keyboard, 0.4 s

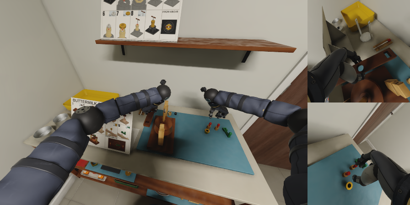R 408 506 479, 0 100 0, 99 -1 15, 32, tips 15 23 124, 23 70 126, 7 70 126, -10 40 66, -21 39 60. L -16 459 483, 20 96 22, 96 -14 -25, 31, tips 15 -23 124, 23 -69 125, 6 -69 125, -10 -42 56, -22 -41 51. Base. Camera 648, 0 63 78, 100 0 0

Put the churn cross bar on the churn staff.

L> d35 r78 s19 q1 x15
